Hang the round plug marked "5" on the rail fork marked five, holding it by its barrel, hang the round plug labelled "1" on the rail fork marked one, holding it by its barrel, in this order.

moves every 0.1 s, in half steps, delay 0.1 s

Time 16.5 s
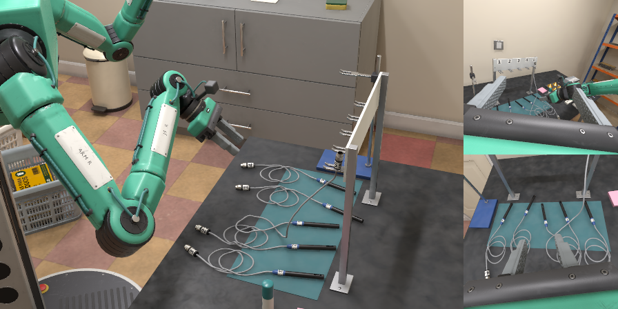C534 R496711571573567485481499402045e439704492 L471632658546508412412498453110e397704725

R456576590500494498500
R460584586500494498500
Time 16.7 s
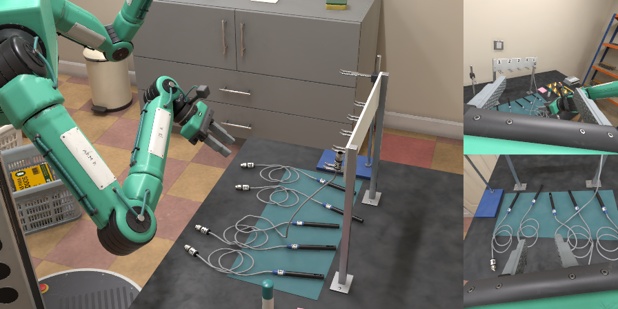C534 R491719581573567487483499401045e438710499 L471632658546508412412498453110e397704725

R469592577502494496500
R480594564502494496500e472536541
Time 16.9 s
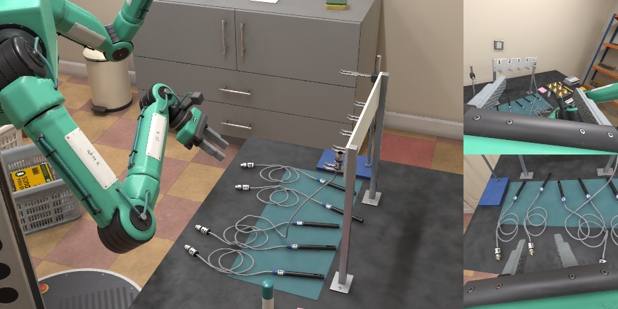C534 R487729590574566488485499401045e436715506 L471632658546508412412498453110e397704725

R492590547500494498500e474528528
R501576528
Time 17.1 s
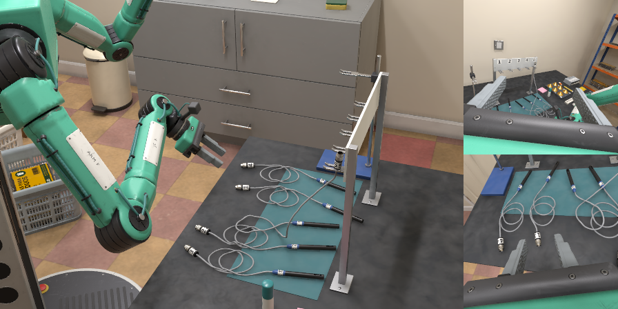C534 R486739597576565490487499401045e433719511 L471632658546508412412498453110e397704725

R505554512502498500500
R504534502
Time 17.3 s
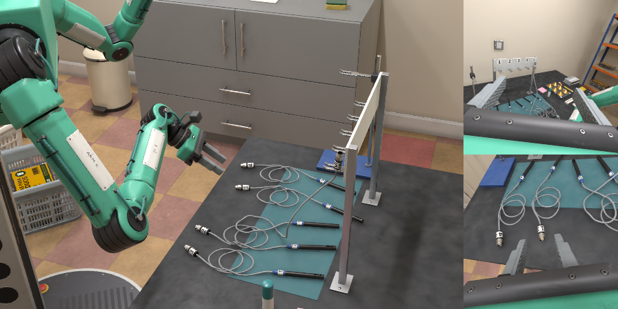C534 R486747599576564490488499401045e431721513 L471632658546508412412498453110e397704725

R504514498
hold
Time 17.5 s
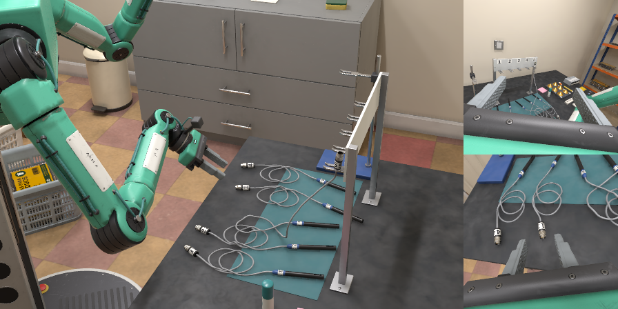C534 R487750599576564491488500401045e430722513 L471632658546508412412498453110e397704725

hold
hold
R498498498
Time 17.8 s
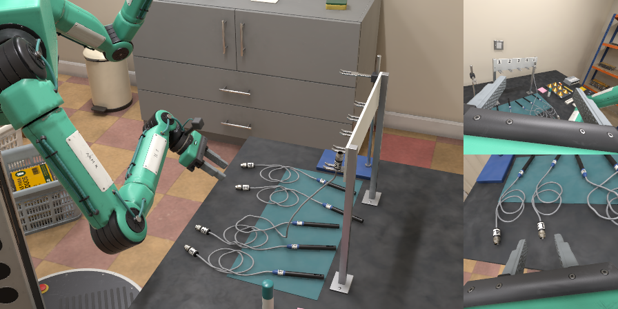C534 R487750599576565491488500401045e430722513 L471632658546508412412498453110e397704725

hold
R500498496
hold
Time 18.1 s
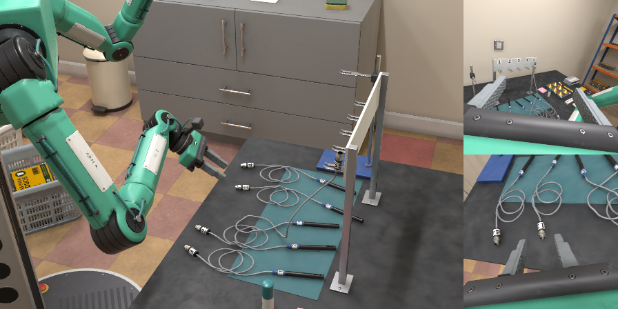C534 R487750599576565491488500401045e430722513 L471632658546508412412498453110e397704725

hold
hold
R504504498
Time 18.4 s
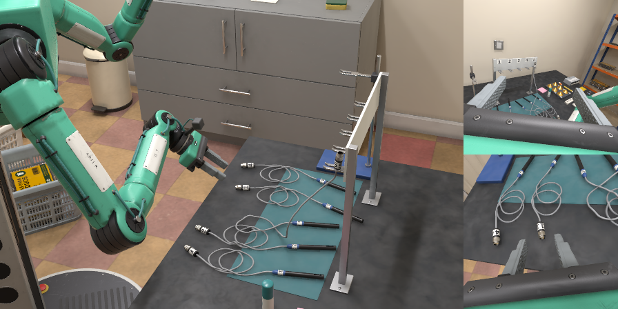C534 R487750599576565491488500401045e430722513 L471632658546508412412498453110e397704725

R512508497
R526516496
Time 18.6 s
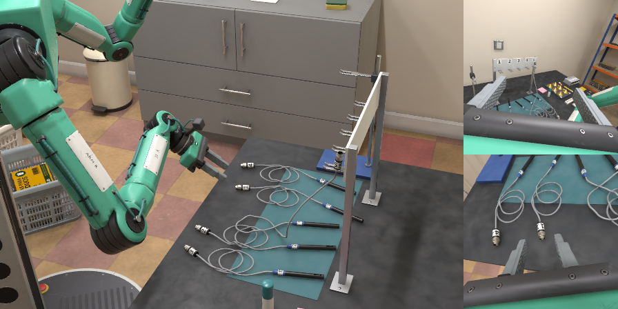C534 R488751599576565491488500401045e430722513 L471632658546508412412498453110e397704725

R538524495
R540530494500500502500
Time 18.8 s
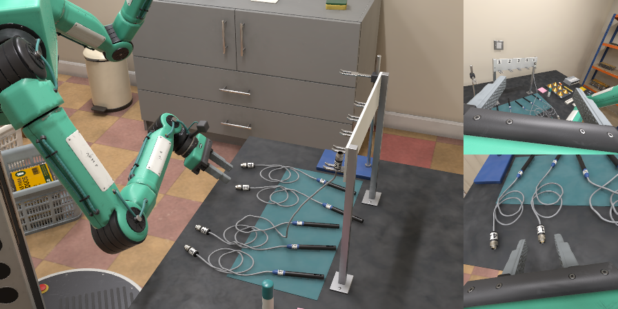C534 R492753599576564491488500401045e431721513 L471632658546508412412498453110e397704725

R538532495500502502500
R530530497
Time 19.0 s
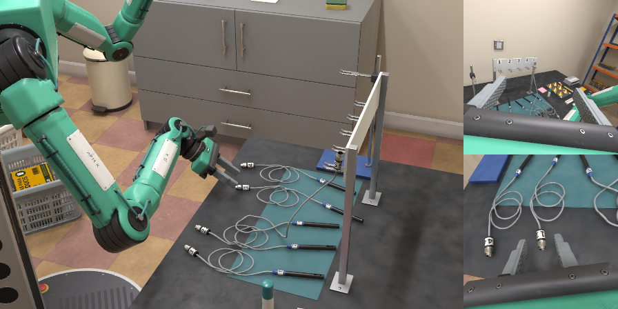C534 R496757598575565491488500401045e432721513 L471632658546508412412498453110e397704725

R520528498
R514522497
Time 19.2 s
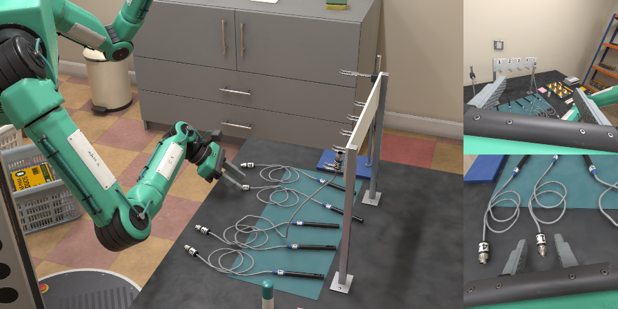C534 R499760598575565490487500401045e432721514 L471632658546508412412498453110e397704725

R508516497
R504508498
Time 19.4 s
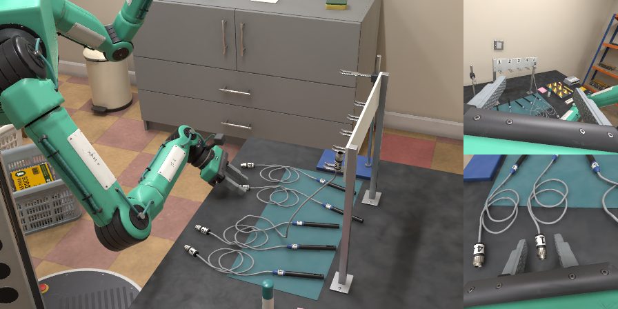C534 R501763597575565490487500401045e432721514 L471632658546508412412498453110e397704725

hold
hold
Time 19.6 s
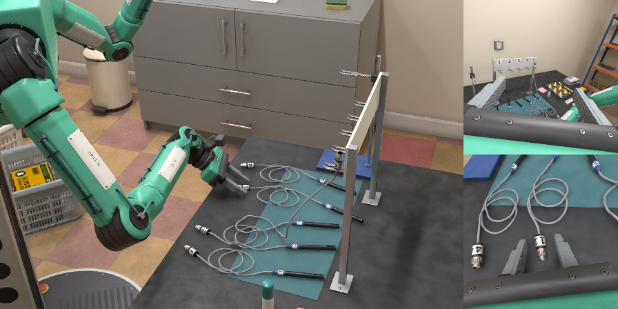C534 R501763597575565490487500401045e432721514 L470632658546508412412498453110e397704725

hold
R500500498500500500460
R500500498500500500460
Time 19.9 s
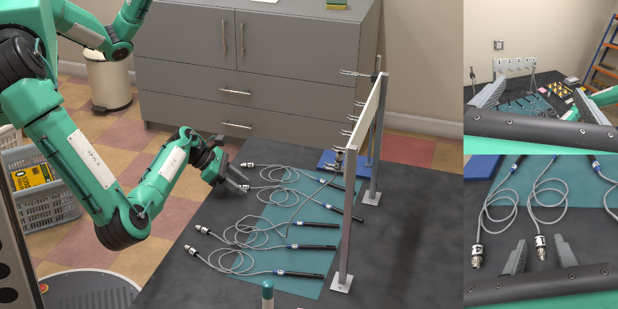C534 R501763597575565490487500401045e432721515 L471632658546508412412498453110e397704725

R500500500502498500462
hold
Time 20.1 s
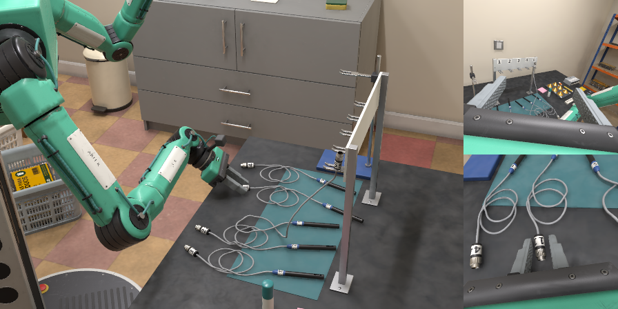C534 R501763597575565490487499401016e432721515 L471632658546508412412498453110e397704725

hold
hold
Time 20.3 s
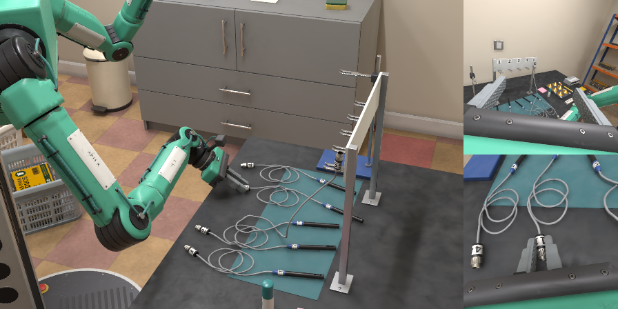C534 R501763597575565491488500401015e432721514 L471632658546508412412498453110e397704725

R498490500
R500474498
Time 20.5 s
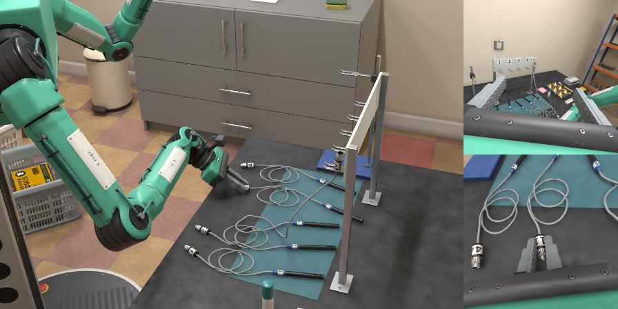C534 R501763597575565491488500401015e432721514 L471632658546508412412498453110e397704725

R504448498506506499500
R506428497514512499500
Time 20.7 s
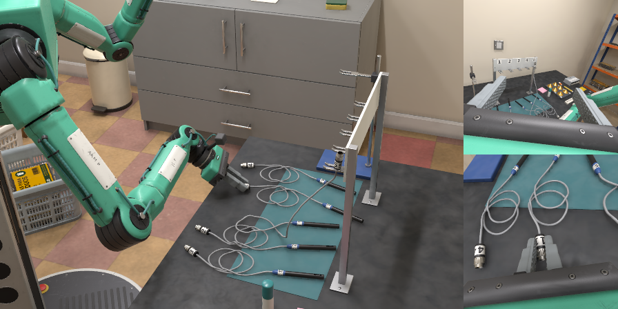C534 R501761597575565491488500401015e433720514 L471632658546508412412498453110e397704725

R512416495526524496500
R517414492540536494500
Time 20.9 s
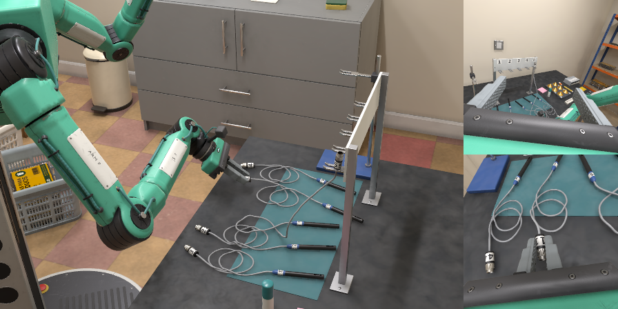C534 R502753597575565491484505401015e434720514 L471632658546508412412498453110e397704725

R521420492546542494500
R523426492547544492500
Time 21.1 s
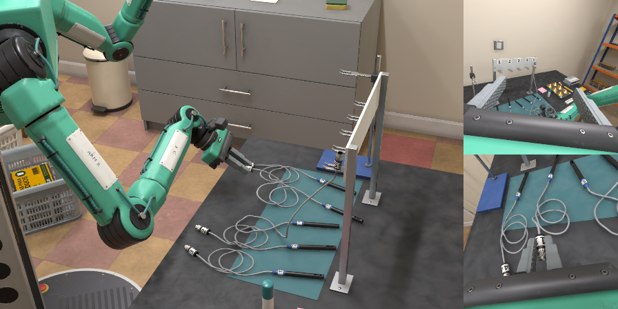C534 R504744597575565491472519406015e434720515 L471632658546508412412498453110e397704725

R523430492547544492500
R525430492547544492500
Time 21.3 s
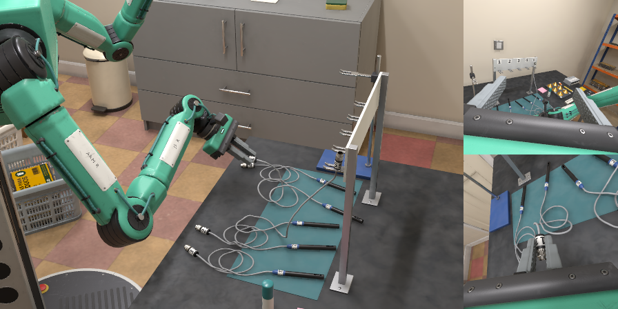C534 R507736596575565490458536417015e433722518 L471632658546508412412498453110e397704725

R529430491547544492500
R531432491547544490500
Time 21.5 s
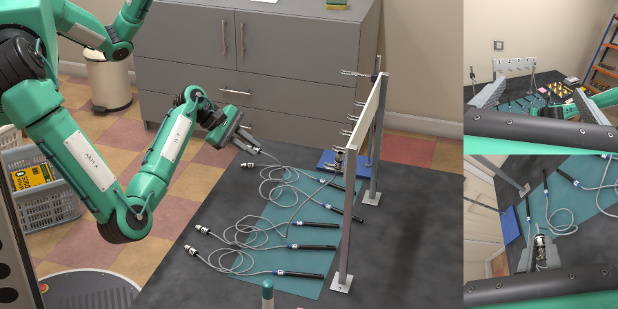C534 R510729595575565489446551433015e432723522 L471632658546508412412498453110e397704725

R533432491549542490500
R533434491549542490500
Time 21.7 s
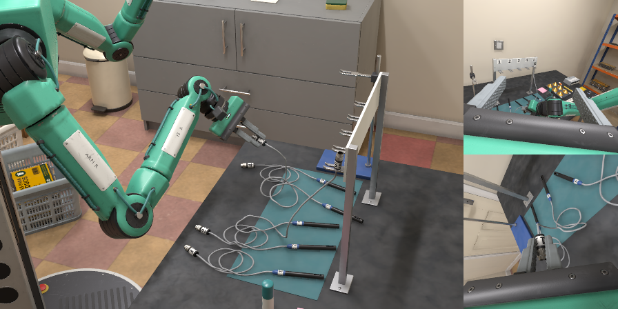C534 R513722595576564488439563453015e432724527 L471632658546508412412498453110e397704725

R535436493547542492500
R537436493547542492500
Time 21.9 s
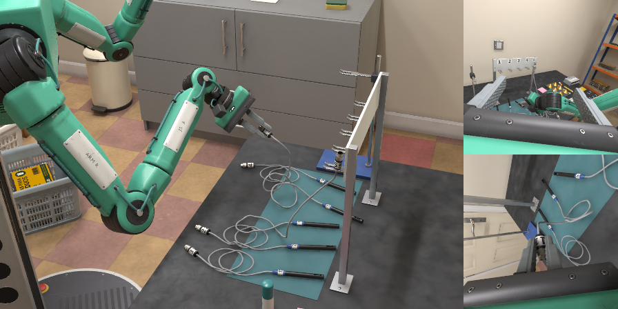C534 R517715594576564488435573476015e432725532 L471632658546508412412498453110e397704725

R539438492547542490500
R539442492547542490500
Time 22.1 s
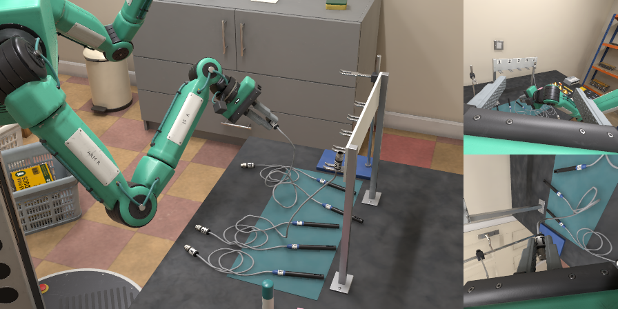C534 R521708593576564487436577500015e433725539 L471632658546508412412498453110e397704725

R541442492549542490500
R541444490549542490500
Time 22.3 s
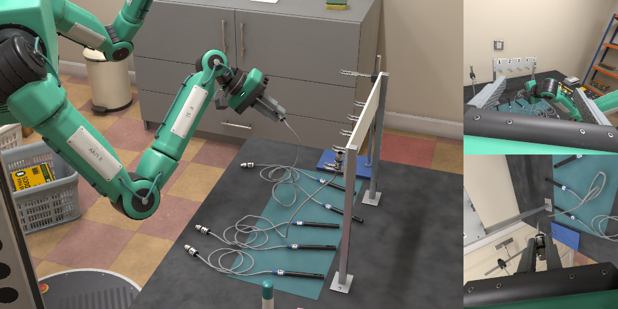C534 R526702593576563486440577524015e435724546 L471632658546508412412498453110e397704725

R541446492547542488500
R543450492547542488500
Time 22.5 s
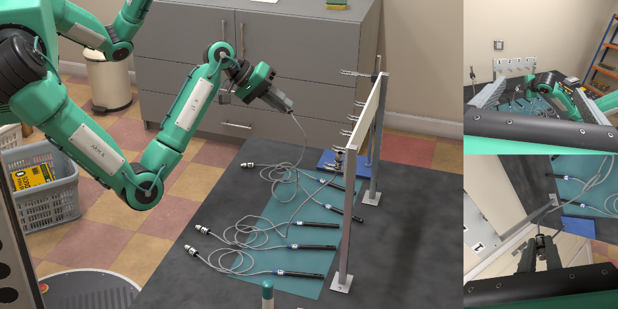C534 R531696592576563486449572546015e436722553 L471632658546508412412498453110e397704725

R543452492549542490500
R543454490549540490500
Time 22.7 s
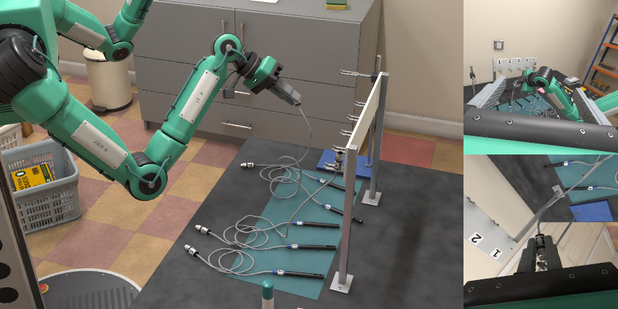C534 R536691591577562485461564566015e438719560 L471632658546508412412498453110e397704725

R543458490549540488500
R543462490547540488500
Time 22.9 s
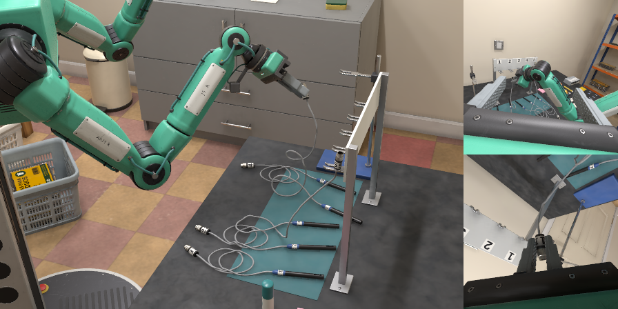C534 R541686591577562484475551582015e440716567 L471632658546508412412498453110e397704725

R545464490547540488500
R547466490547540488500e529462528
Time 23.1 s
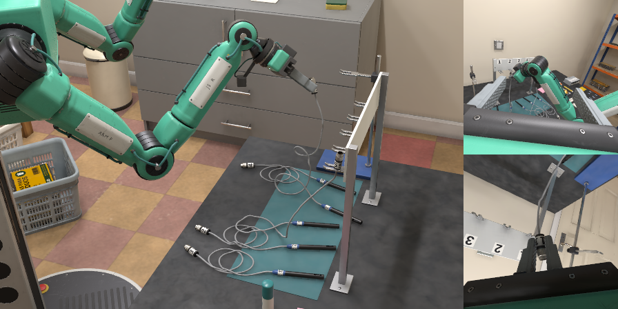C534 R546683590577562484490537593015e442712572 L471632658546508412412498453110e397704725

R551468485541534490500e540462502
R555472481531526491500e542462496
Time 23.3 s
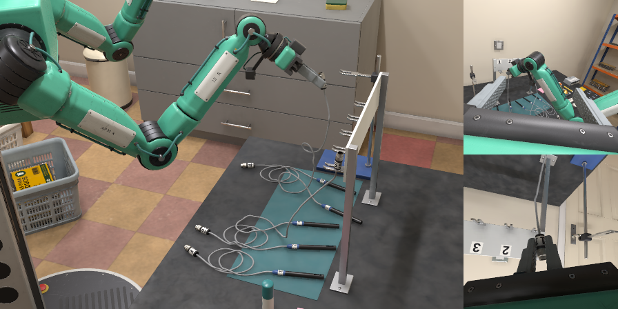C534 R551679589577561483506520598015e445708576 L471632658546508412412498453110e397704725

R543480482518514494500
R527488486
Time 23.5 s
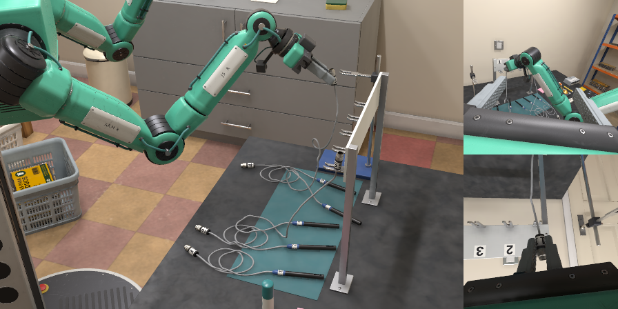C534 R557676588577561482517507598015e449704576 L471632658546508412412498453110e397704725

R511494491
hold
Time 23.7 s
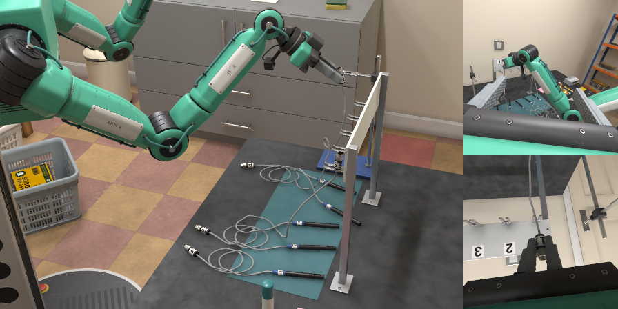C534 R561675586577561482519505598015e451702575 L471632658546508412412498453110e397704725

hold
hold
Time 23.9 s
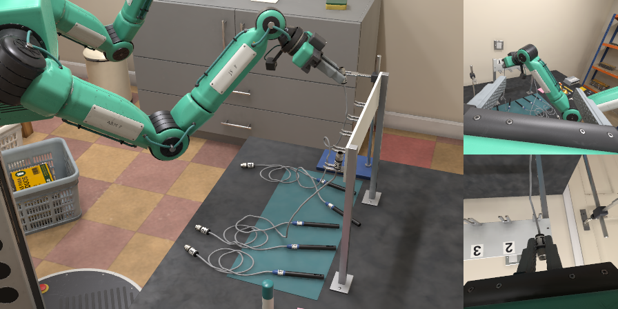C534 R561675586577561482519505598015e452702575 L471632658546508412412498453110e397704725

R498506498
R498514498502500500500
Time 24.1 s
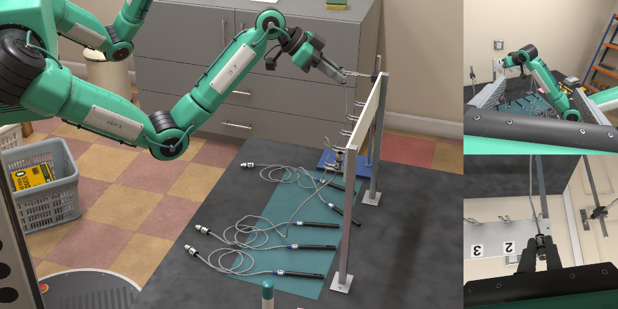C534 R561675586577561482519505598015e452702575 L471632658546508412412498453110e397704725

R500530498
R502542498502500502500
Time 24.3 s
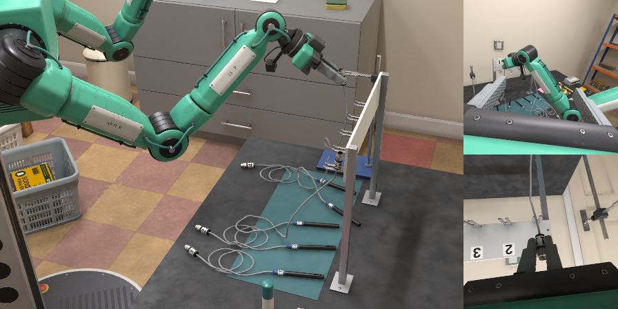C534 R561677586577561482519504598015e451703575 L471632658546508412412498453110e397704725

R513540493503500510500
R525528488506500518500
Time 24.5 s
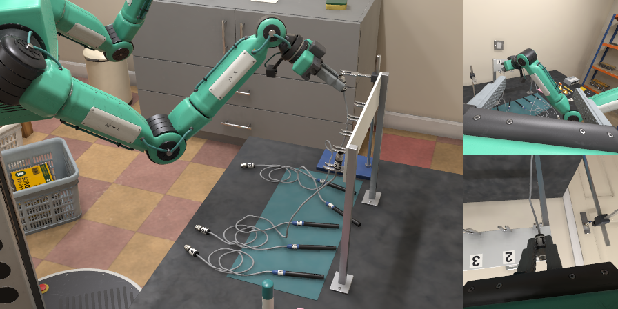C534 R562682586577561483519504598015e449705575 L471632658546508412412498453110e397704725

R529514485508498519500
R527504488507498515500
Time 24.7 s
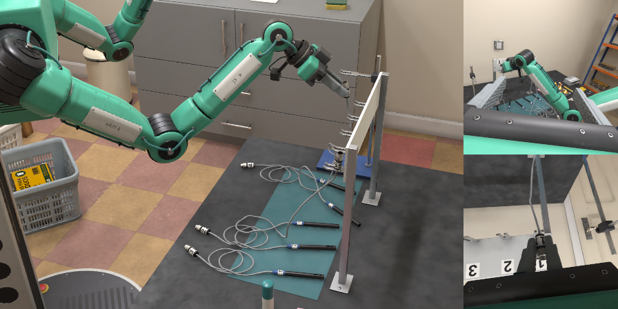C534 R565685585573567484519503598015e452702574 L471632658546508412412498453110e397704725

R523498488505500514500
R519496488505500512500
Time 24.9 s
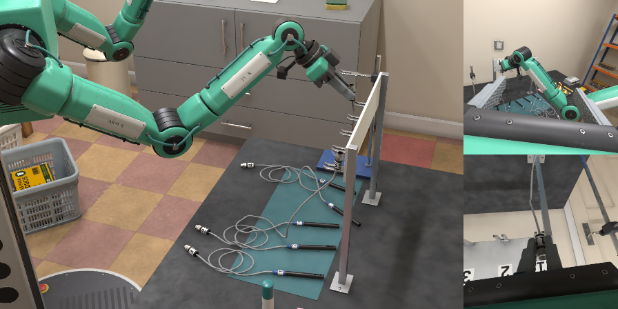C534 R568686584569571486518502598015e455698574 L471632658546508412412498453110e397704725

R519496488505500508500
R517498488503500506500
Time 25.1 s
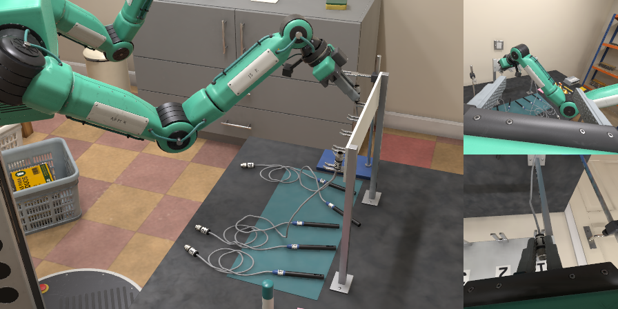C534 R570686583565575487518501598015e458695574 L471632658546508412412498453110e397704725

R515500491
R511504493
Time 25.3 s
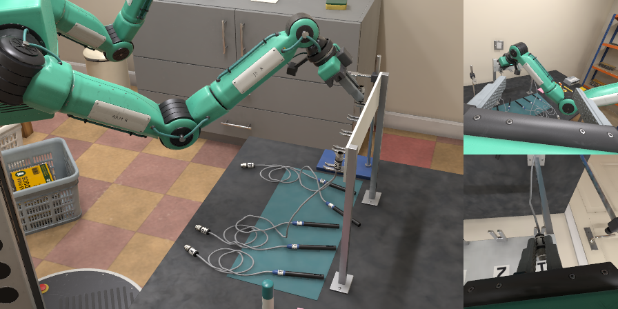C534 R572686582563576488518500598015e460692573 L471632658546508412412498453110e397704725

R506506495
R500506496
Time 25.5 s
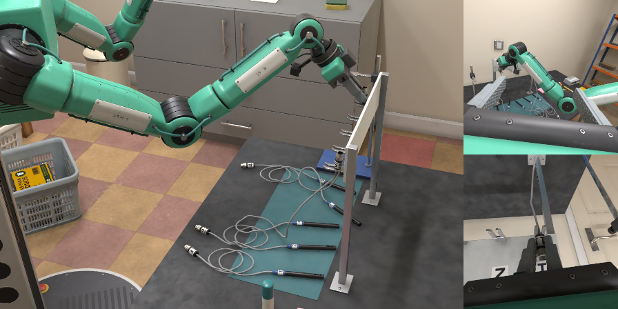C534 R574687581563577488518501598015e461691573 L471632658546508412412498453110e397704725

hold
hold
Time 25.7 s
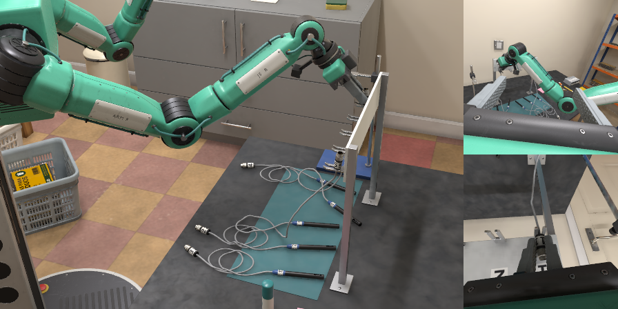C534 R574688581563577488518500598015e461692573 L471632658546508412412498453110e397704725

R498498498500500502500
hold
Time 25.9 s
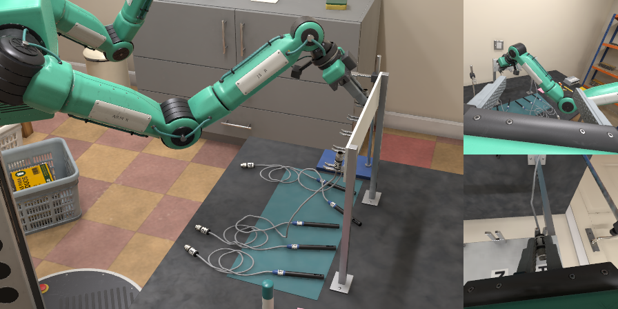C534 R574688581563577488518500598015e461692572 L471632658546508412412498453110e397704725

hold
R498498498500500500530
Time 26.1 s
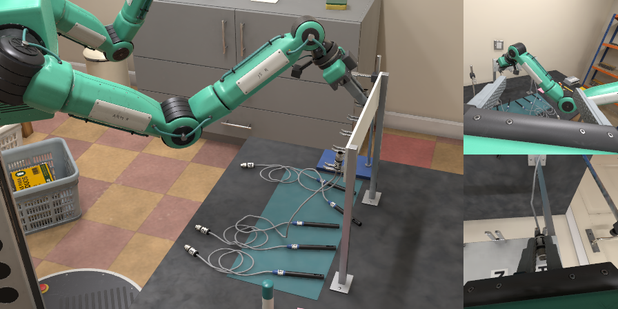C534 R574688581562577488518501598015e461691573 L471632658546508412412498453110e397704725

hold
hold
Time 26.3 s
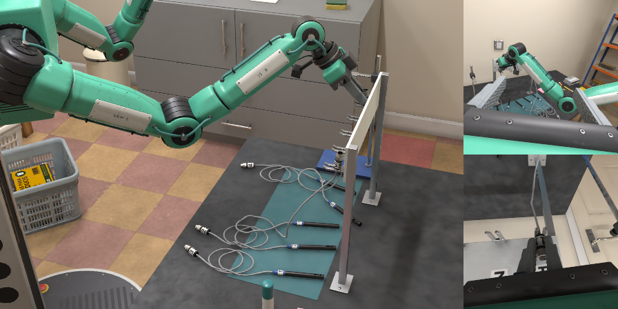C534 R574688581562577488518501598020e461691573 L471632658546508412412498453110e397704725

hold
hold
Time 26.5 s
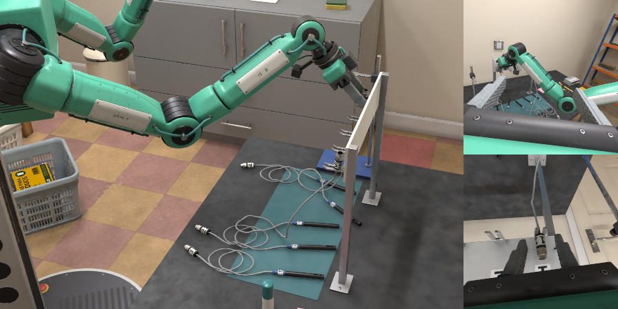C534 R574688581562577488518501598045e461691573 L471632658546508412412498453110e397704725

hold
R488498499
R474498502
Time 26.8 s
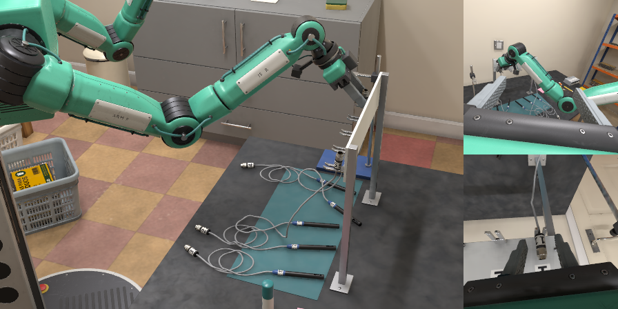C534 R574688581562577488518501598045e461691573 L471632658546508412412498453110e397704725

R452492506
R433488510
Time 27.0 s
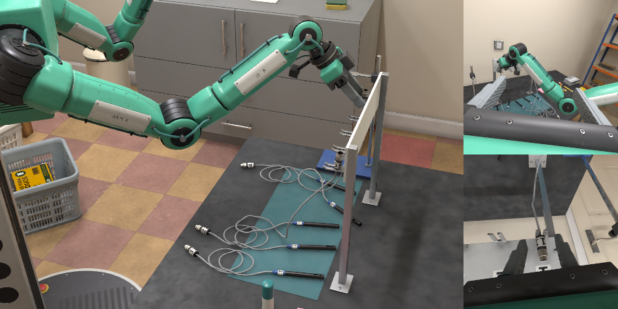C534 R572688582562577488518501598045e460693573 L471632658546508412412498453110e397704725

R419480513
R413472514500500500500
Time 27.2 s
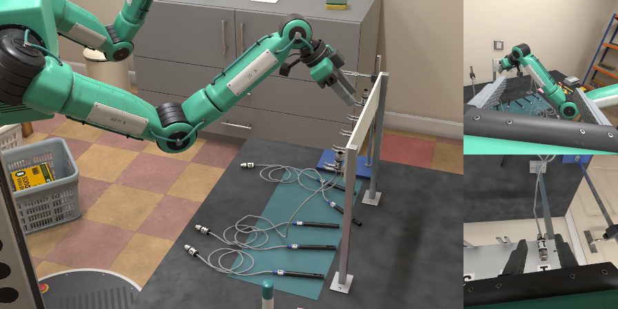C534 R565687583563577488518500598045e456697575 L471632658546508412412498453110e397704725

R419466513
R430468508
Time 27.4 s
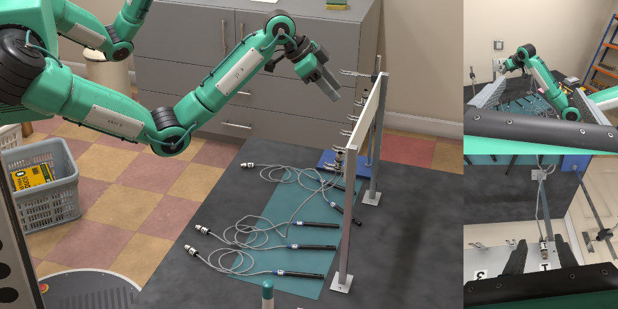C534 R556684585563577488518500598045e452701577 L471632658546508412412498453110e397704725

R452474504
R470482503
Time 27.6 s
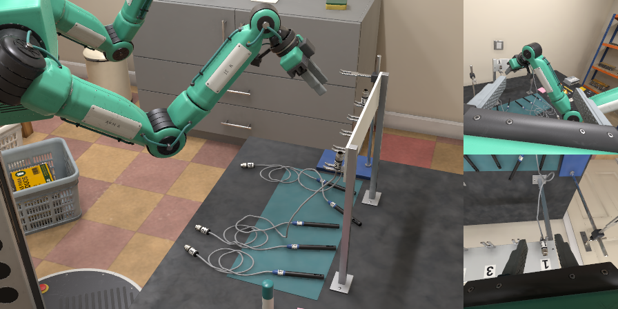C534 R548680586563577488518500598045e449702579 L470632658546508412412498453110e397704725

R486490499
hold
